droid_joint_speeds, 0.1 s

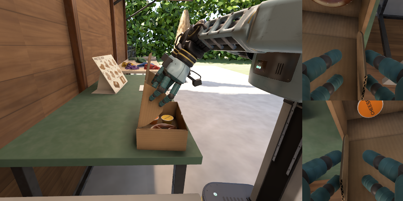R joints 101 36 -97 115 63 -83 0, 522 -96 967, 56 -5 -82, 14 99 3, 23, tips 18 -19 131, 19 20 131, -19 20 131, -19 -20 131. L joints 96 40 -92 117 61 -86 -2, 521 114 968, 56 6 -82, -15 99 -3, 24, tips 18 20 131, 19 -21 131, -19 -20 132, -19 20 132. Torso joints 637. Base. Camera 512 556 1122, 6 -93 -35, -100 -7 1

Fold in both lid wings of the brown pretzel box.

[-0.01, -0.01, -0.01, 0.01, -0.02, 0.00, 0.02, 0.81, 0.000, 0.000, 0.000, 0.000, 0.000, 0.000, 0.000, 0.000, 0.000, 0.000, 0.000, 0.000, 0.00, 0.00, 0.00, 0.00, 0.00, 0.00, 0.00, 0.80, 0.000, 0.000, 0.000, 0.000, 0.000, 0.000, 0.000, 0.000, 0.000, 0.000, 0.000, 0.000, 0.000, 0.000, 0.000, 0.00]
